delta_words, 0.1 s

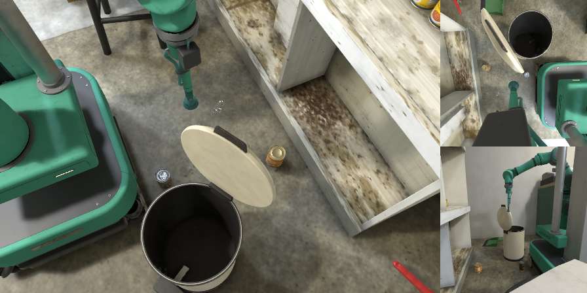R -61 616 395, 2 100 -1, -86 1 -52, 40. Camera 1173, 0 90 43, 100 0 0

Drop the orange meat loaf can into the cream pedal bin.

R right 32 down 38 away 24 tipaway 1 ccw 4 tipright 1
